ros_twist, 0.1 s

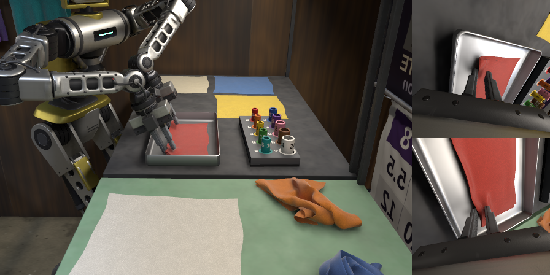R 473 -224 27, 38 18 -91, 81 39 43, 16. L 395 -62 26, 39 18 -90, 81 39 43, 16. Base. Camera 975 -1066 507, -38 83 -42, 91 42 1

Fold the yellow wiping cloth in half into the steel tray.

right_twist: {linear: {x: -0.018, y: -0.010, z: 0.033}, angular: {x: 0.00, y: 0.00, z: 0.00}}
right_gripper: {position: 0.016}
left_twist: {linear: {x: -0.019, y: -0.008, z: 0.039}, angular: {x: 0.00, y: 0.00, z: 0.00}}
left_gripper: {position: 0.016}
cmd_vel: {linear: {x: 0.000, y: 0.000}, angular: {z: 0.00}}
